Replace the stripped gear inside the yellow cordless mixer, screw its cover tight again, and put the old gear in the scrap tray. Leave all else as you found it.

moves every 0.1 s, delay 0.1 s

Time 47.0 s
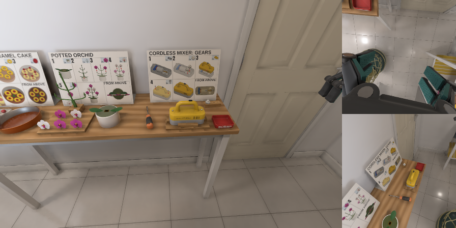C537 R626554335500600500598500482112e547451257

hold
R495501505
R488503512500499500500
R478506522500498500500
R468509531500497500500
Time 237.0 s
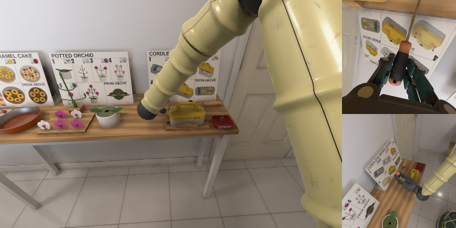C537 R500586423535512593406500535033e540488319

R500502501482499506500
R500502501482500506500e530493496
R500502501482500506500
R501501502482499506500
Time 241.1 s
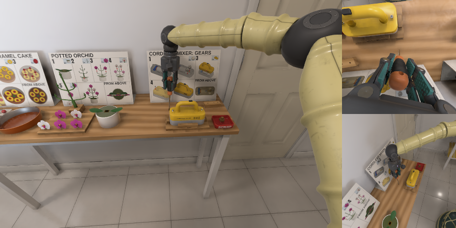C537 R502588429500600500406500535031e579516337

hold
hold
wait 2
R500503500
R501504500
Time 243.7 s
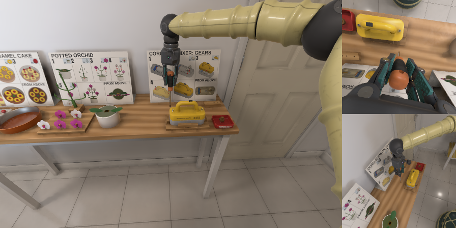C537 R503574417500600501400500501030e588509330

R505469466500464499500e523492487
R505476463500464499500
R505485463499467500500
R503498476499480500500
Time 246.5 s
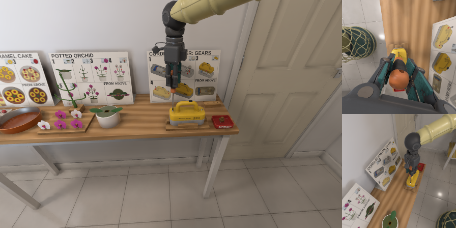C537 R505567398500600500553500585030e571476304

R499505500499561500500e461484483
R499505500499561500500
R499505500499561500500
R498505500499561500500
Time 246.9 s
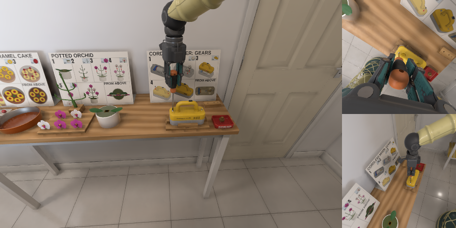C537 R505567398499600500599500511030e554469296

R498505500499560500500
R499505500499558500500
R499505500499552500500e459499490
R499505500499548500500e467501493
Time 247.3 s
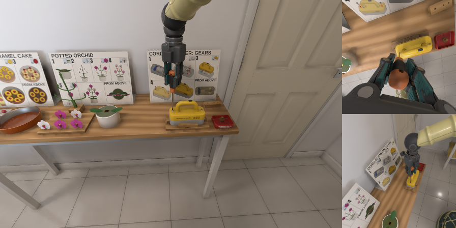C537 R505567399499600500572501431030e535466290

R498500500499534500500e486501496
R498492499500515500500e508499500
R499489499500488501500e529497505
R501491499500461501500e543499511
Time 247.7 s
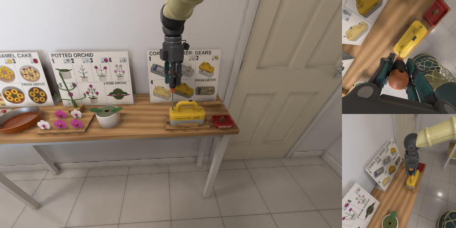C538 R505565398500600500543500410030e536466289

R501497499500445501500e547503516
R500500500500440500500
R501500500501440500500e546510518
R501499500501441500500
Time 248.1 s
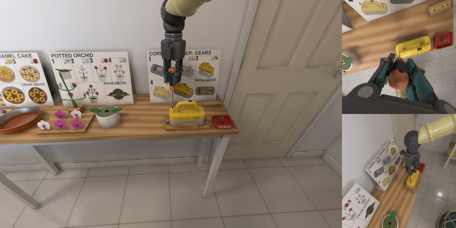C537 R505564398500600500598500479030e556468296

R501499500500441501500
R500500500500441500500e541519520
R500500500501440500500
R501500500501440500500
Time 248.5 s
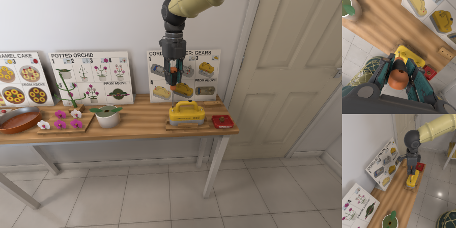C538 R505564398500600500584500554030e573476304

R500499500501440501500e533523520
R499500501500441500500
R500500501500441500500
R499500500501442500500e524525518
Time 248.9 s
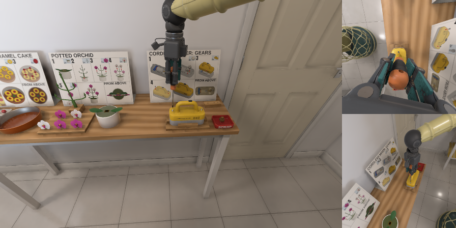C538 R505564398500600499499501600030e585486311

R500499500501443500500
R500500500501443500500
R499500500500442500500e517525515
R499501499500443500500
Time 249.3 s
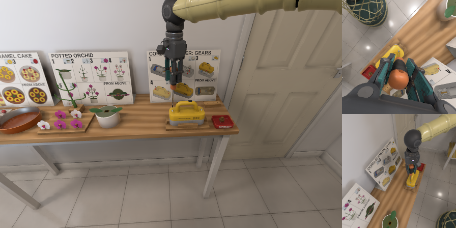C538 R505564399500600500431500573030e594496318

R500500500501444501500e515525514
R500500499501445501500
R500500499501446500500e510522512
R499500499501450500500e508523513
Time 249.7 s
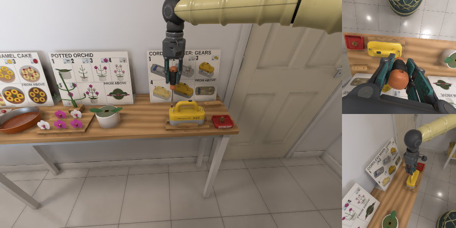C538 R505564398499600500400499497030e599506323

R499500500500454500500e508526514
R500500500500464500500
R501500500500482500500
hold
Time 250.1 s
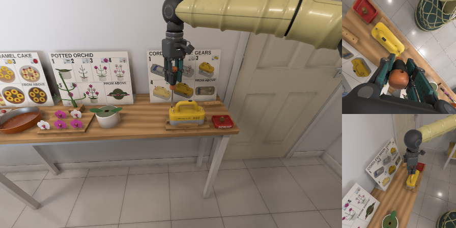C538 R505564398499600499419499442030e602513327

hold
R499500500500500500500
R500502500
R500505499
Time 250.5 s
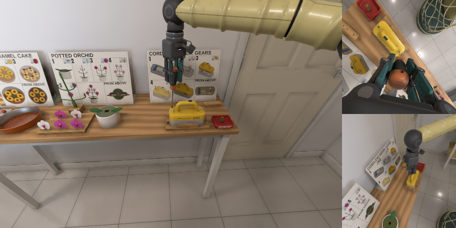C538 R505564398499600499420499440030e602513327

R501508499
R501510500e503506503
R500508500500510499500e501502501
R499504499500531499500e497491496
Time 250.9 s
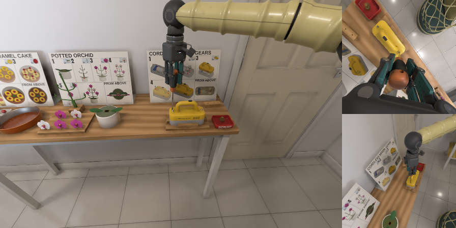C537 R506568398499600500419499442030e603515327

R499503498499547499500e494483491
R499503498499554500500
R498503498499555500500e492479489
R497503498499555500500
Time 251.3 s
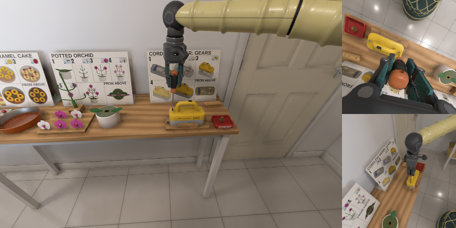C537 R505568398499600500400499507030e600506323

R497503499498555500500e488479490
R497503499499555500500
R497503499499556501500e486479488
R497503500499557501500
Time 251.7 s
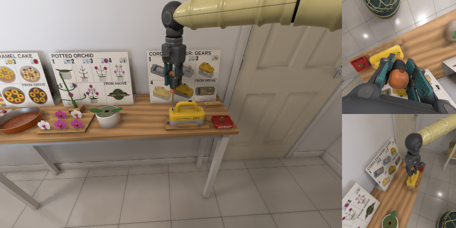C537 R505568397500600500437500577030e594496318

R497503501499558500500e481478487
R497503501499558500500
R498503501499557500500
R498503501499557500500e476478485
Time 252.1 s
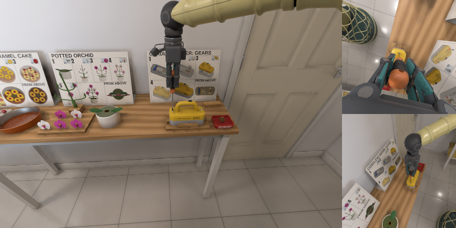C537 R504568398500600500517500599030e585486312

R499504501499558500500
R499504500499557500500
R499504500498557500500e468480484
R498504500498557499500e466483485
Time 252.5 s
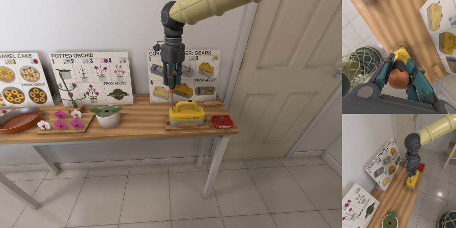C537 R504568398499600501585500552030e573477305

R499504500498557500500e464484485
R499504499498557500500e462485484
R499504499498557500500e460487485
R498505499498558500500e458490485
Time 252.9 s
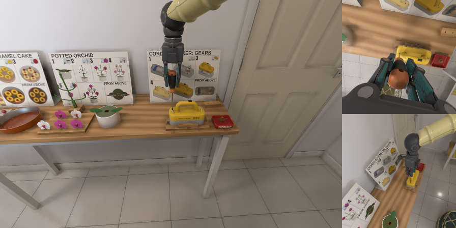C537 R504568399500600501596500471031e556470298

R498505500498558501500
R499505500498558501500
R499503501499552501500
R499496501499531500500
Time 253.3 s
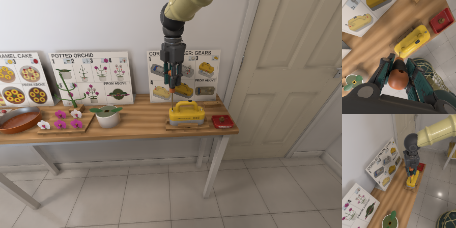C537 R505567399500600500541500409031e538467292

R499489502500505500500
R500489501501475501500e524499505
R500495499501452500500e541502513
R500499500500442500500
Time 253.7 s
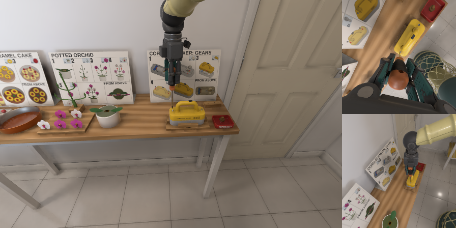C537 R505564399500600500549500413030e545467293

R498500500500440500500
R498499499500440501500
R499499498501441501500e542515519
R500499499501441500500
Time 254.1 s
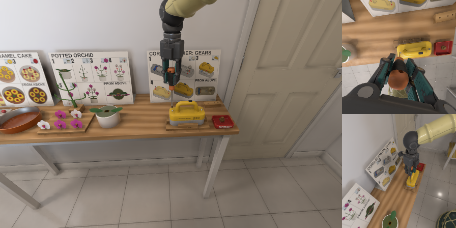C537 R504564399500600500599500484030e564472300

R499500499501440500500e537520519
R499500498500440500500
R500500498500440500500e533522519
R500500498501441500500
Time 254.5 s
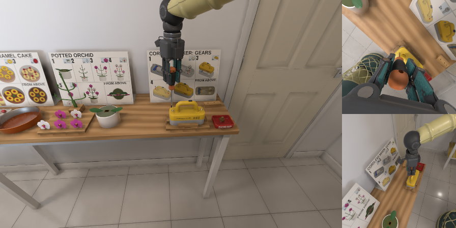C538 R504564398500600500574500567030e579480308

R500500498501441500500e528524517
R501499498501441500500
R502500499500443500500
R501500499500443500500e521525516
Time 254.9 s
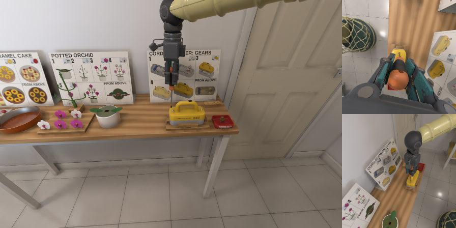C538 R504564397500600500495500600030e589490314

R501500499501443500500
R502500500501444500500e517525515
R502500500500445500500
R501500500500445500500
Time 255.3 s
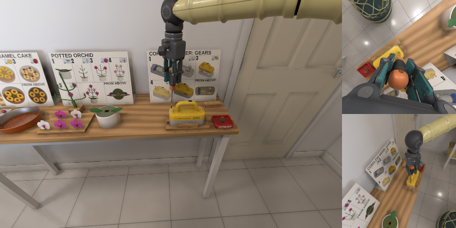C537 R505564397500600500422500563030e597501320

R501500500501445500500e511523512
R501500500501445500500
R502500501500446500500e508523512
R501500502500454500500
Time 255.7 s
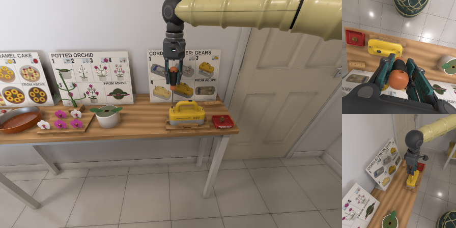C537 R505564397500600500403500476030e601510325

R500500501500475500500
hold
R499499499500499500500
hold
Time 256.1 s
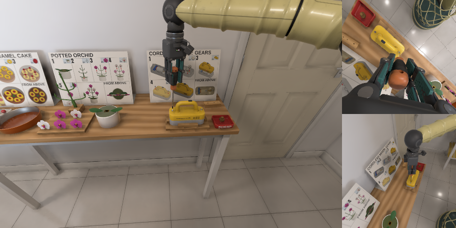C537 R506564398500600499411500455030e602512326

hold
R500503502
R499507503
R499510502
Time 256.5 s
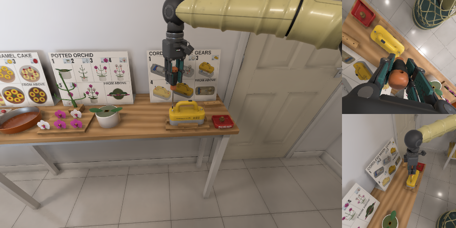C537 R505565398500600499411500455030e602513327

R500510500501504500500
R500506499500522500500e501496498
R500504499499542500500e497488494
R499503499499552500500e493482491
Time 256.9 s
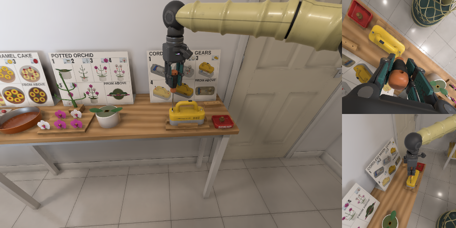C537 R505568399499600500403499476030e601511326

R499503498499555500500
R498503498499555500500e491479489
R497503498499554500500
R497503498499555500500e487478489
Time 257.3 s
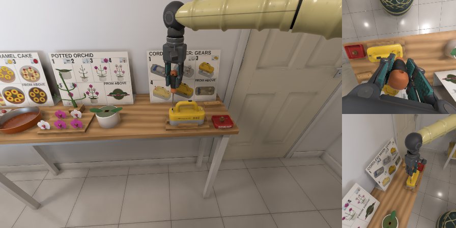C537 R506568398500600500416500554030e597501321

R497503498499556500500
R497503499499557501500e484478487
R496503500499558501500
R496503500499558500500e479478486
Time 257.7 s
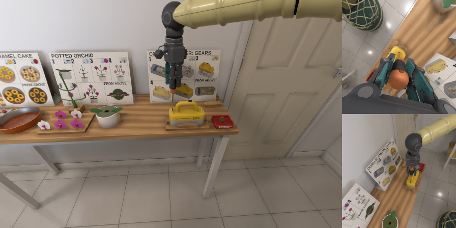C537 R505568397500600500494500600030e590491315

R497503500499558500500e478478486
R498504501499557501500
R498504501499557501500
R497504501499557500500e470479485
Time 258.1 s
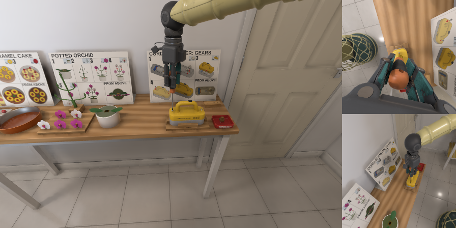C537 R504568398499600500564501577030e579481309

R497504500499557499500e468481485
R498504501499557500500e466482484
R499504501499558501500e464483484
R499504500499558500500e462485484
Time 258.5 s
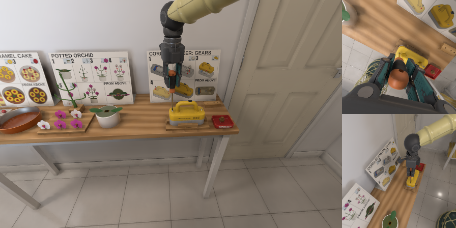C537 R504568399500600500600500493031e565473302

R498504500499557500500
R498505500499557500500
R499505500499558501500
R499505500499557501500e458494487
